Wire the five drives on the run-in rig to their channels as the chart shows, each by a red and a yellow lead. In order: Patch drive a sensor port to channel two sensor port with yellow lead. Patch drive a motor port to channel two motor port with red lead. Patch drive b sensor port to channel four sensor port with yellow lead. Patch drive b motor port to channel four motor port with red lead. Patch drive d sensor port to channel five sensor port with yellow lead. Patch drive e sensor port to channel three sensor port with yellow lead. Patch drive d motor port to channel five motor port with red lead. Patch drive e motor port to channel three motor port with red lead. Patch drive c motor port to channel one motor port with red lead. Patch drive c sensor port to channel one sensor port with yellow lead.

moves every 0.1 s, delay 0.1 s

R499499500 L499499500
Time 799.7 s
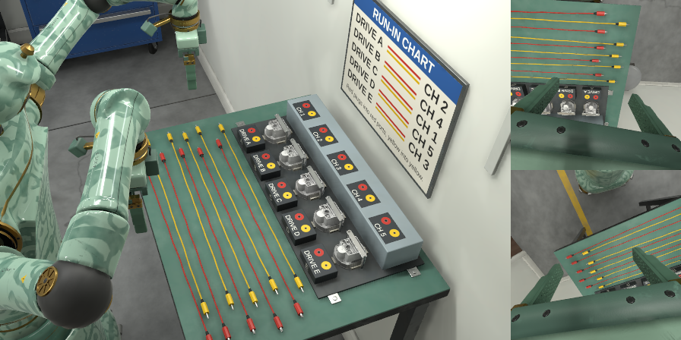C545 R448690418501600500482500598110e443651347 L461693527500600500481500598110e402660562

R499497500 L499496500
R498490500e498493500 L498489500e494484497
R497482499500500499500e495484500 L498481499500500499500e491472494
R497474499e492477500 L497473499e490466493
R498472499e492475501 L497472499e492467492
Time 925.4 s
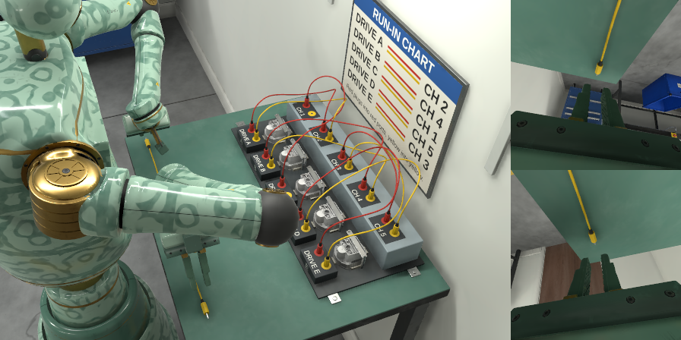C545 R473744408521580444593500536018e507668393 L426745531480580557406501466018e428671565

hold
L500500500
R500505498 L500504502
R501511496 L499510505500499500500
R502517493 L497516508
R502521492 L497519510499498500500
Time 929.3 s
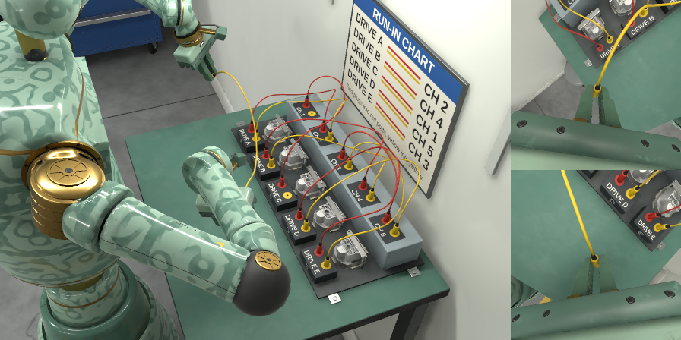C545 R495729438528594517593477473011e502667361 L475705543533593514458528413011e399653579

R519503539523512495500 L559499505488486479500
R519506540523512495500 L561506505488486479500e518516495
R518507539522512495500 L561509505488486479500e521518493
R517509535520511495500 L554515504489488481500
R514510529518509496500 L545522504491489484500
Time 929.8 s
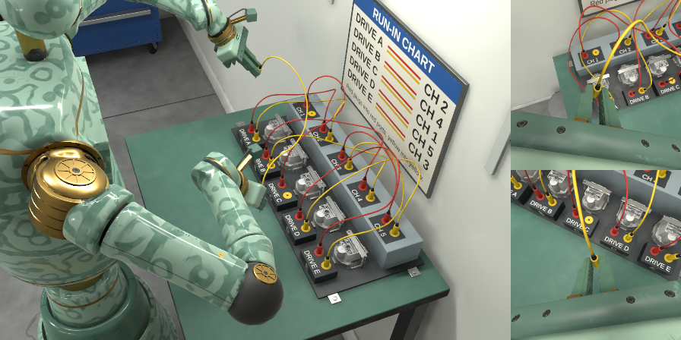C545 R506731460544577546582487444011e499681365 L508705546564577507493515401011e410661575

R510511522515507497500 L535530503493491487500
R507512517512506497500 L526537502494493489500
R506512514509505498500 L519539501495494491500
R505511511507504498500 L515536500496495493500
R503508508505502499500 L511528500497497495500
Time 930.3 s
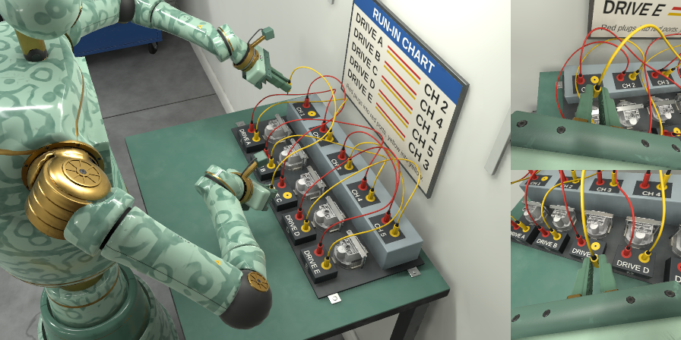C545 R511736470553564556574497433011e495691369 L524722548577563509509503400011e416675570

R501505505504502499500 L507519499498498497500
R500502502 L502510499
R500501500 L500504499
hold
hold
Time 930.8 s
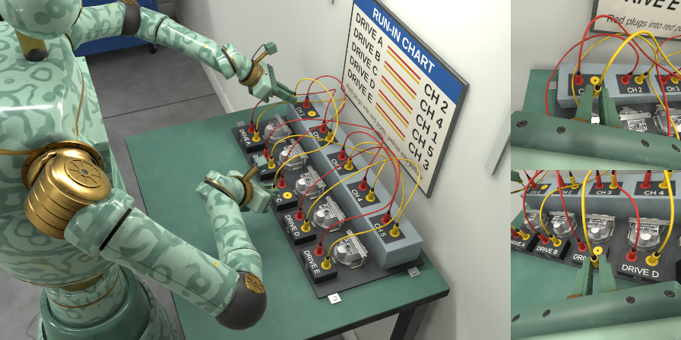C545 R512738471555560557572500431011e494693370 L526729548579561509512500401011e417679568

hold
hold
hold
hold
hold
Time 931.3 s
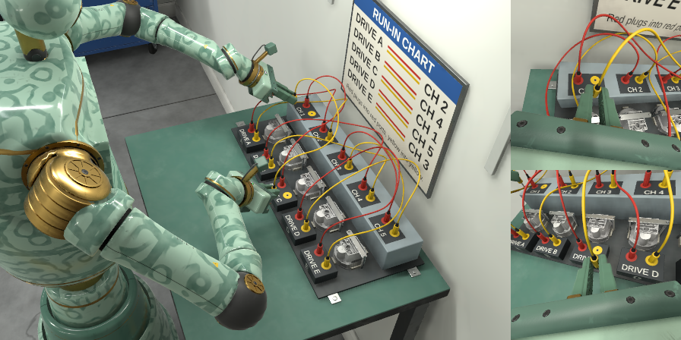C545 R512738471555560557572500431011e494693370 L526729548579561509511500401011e417679568

hold
R503501504 L505501500
R508502508 L511502501
R513504513 L518503502501500499500
R517505516501499499500 L523504501
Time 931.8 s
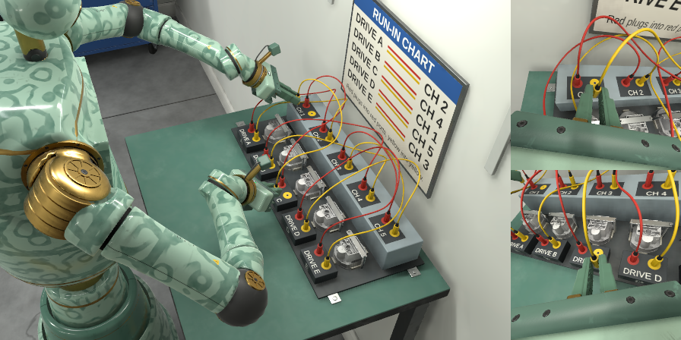C545 R514739474555560557572500431011e495693371 L529729548579561509511500401011e419679567

R516506516 L522505501
R513506513 L518506501
R508507509 L512507501500499499500
R504507504 L506507501
R501507501 L502507500
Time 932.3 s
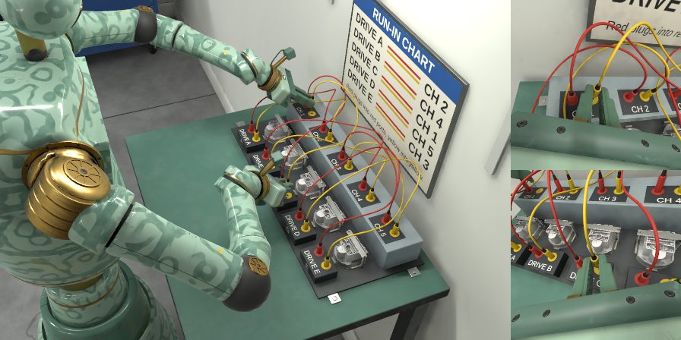C545 R521743481555559558573499431011e496693378 L539734549580560510512501401011e428681561

R500506500 L500506500
R499506500 L499506500
R499507500 L499506500
R499508499 L499507499
R500510499 L500510500
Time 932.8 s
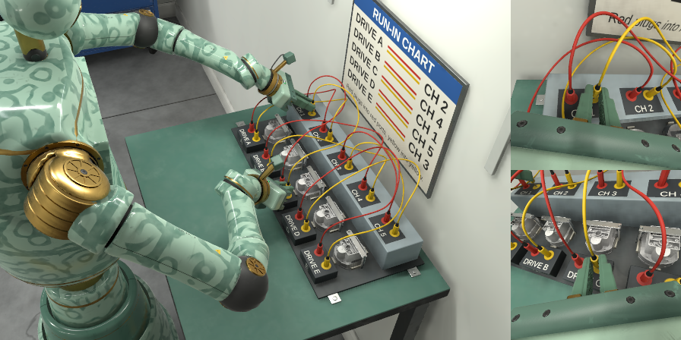C545 R521746481556559559573499431011e495695379 L539736549580559510512501401011e428683560

R500512500 L500513500
R500513500 L500513500
R500514500 L500514501
R500514501 L500515501
R500511500 L500512500
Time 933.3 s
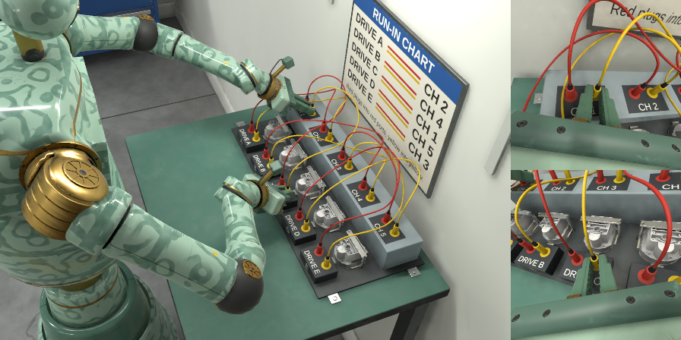C545 R521749481556557559573499431011e494697379 L539739549581558510512501401011e428685559

hold
hold
R500504500 L500505500
R500499500 L500499500
R500498500 L500498500
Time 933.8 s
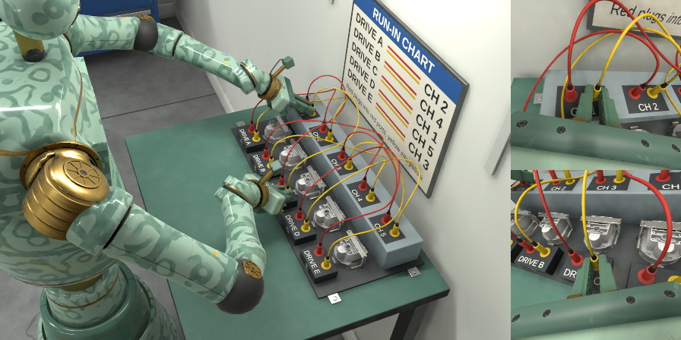C545 R521749481556559559573499431011e494696379 L539739549580559510512501401011e428684559

hold
hold
R500498500500500499510 L500498500500500500510
R500498500500500499507 L499498500500500500507
hold
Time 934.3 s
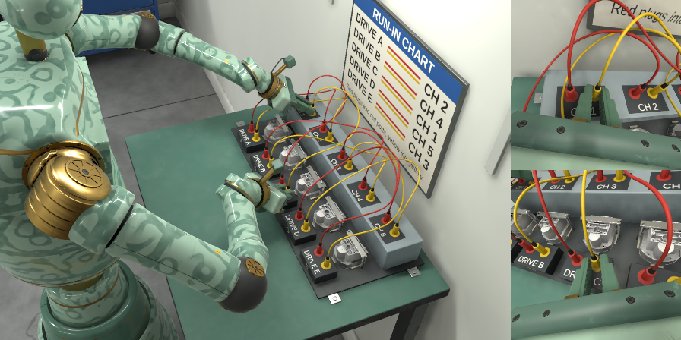C545 R521749481556559558573499432021e494696379 L539739549580560510512501401019e429684559

L499500500
R498498498 L498499500
R496496496 L495496499
R492492492 L489490499
R488488488500500501500 L483485498
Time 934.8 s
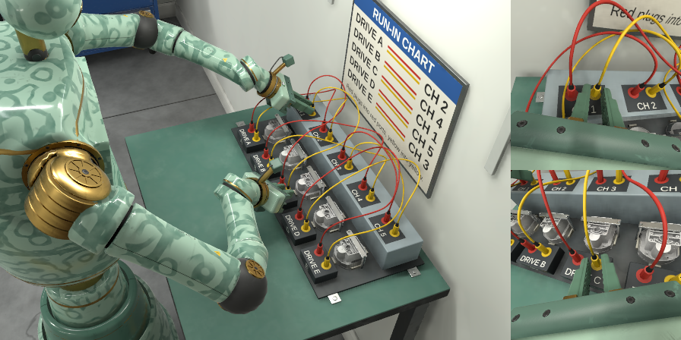C545 R520747479556559558573499432018e494695377 L537737549580560510512501401018e427683561

R485483485 L478476498
R484480483 L476467497
R483479482 L475457497
R484478482 L473451496
R485477480498500502532 L468452495500500503532
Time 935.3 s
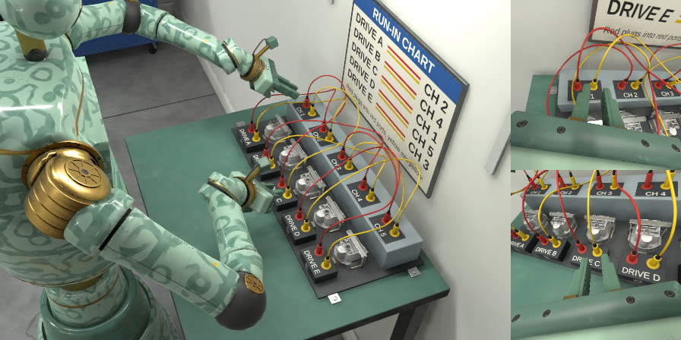C545 R512738471555560558573500432018e494693370 L526721548580559510512501401018e418677568

R487477476495500504500 L461461493500500507500
R489476472492500507500 L452473490499500511500
R490474468490500510500 L444483488498500514500
R489474466489500511500 L440489487498500516500
R487476466488500511500 L441492487498501517500
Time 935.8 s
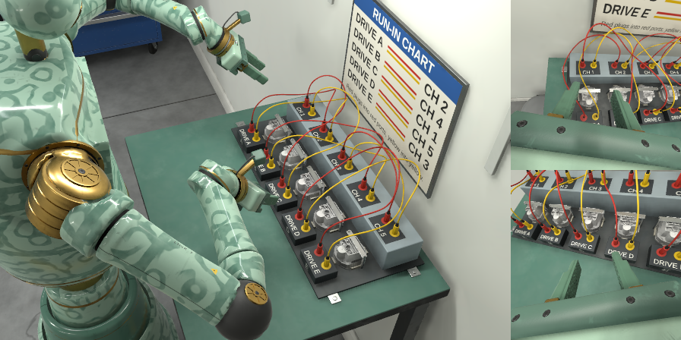C545 R506724455546574549573500432050e496680357 L499704542568573509513501401050e403663577

R489479471489500509500 L450494488499501515500
R492485480492500507500 L464496492499500511500
R496491488495500505500 L478498495499500507500
hold
hold
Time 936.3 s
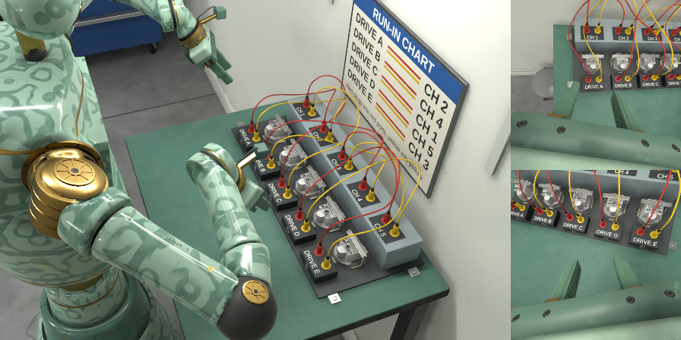C545 R502717446538583540573500432050e497672353 L483702538556583507512501401050e396658579

L500500500
hold
hold
hold
hold
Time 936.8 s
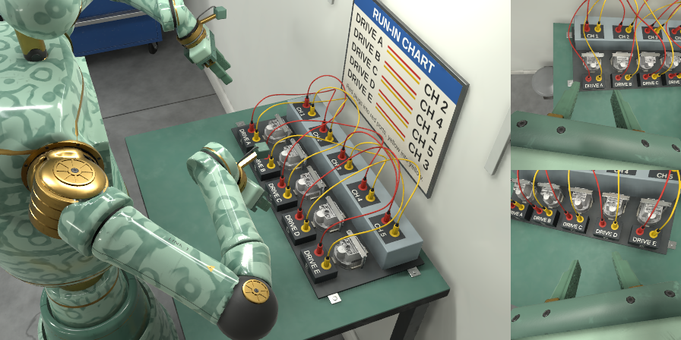C545 R502717446538584540573500432050e498671353 L483702538555583507512501401050e396658579

hold
hold
hold
hold
hold
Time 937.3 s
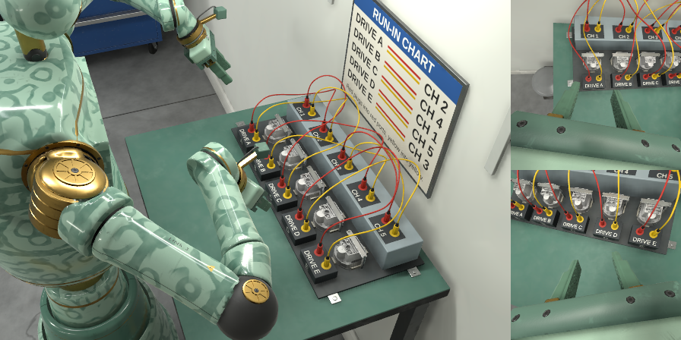C545 R502717446538584540573500432050e498671353 L483702538555583507512501401050e396658579

done
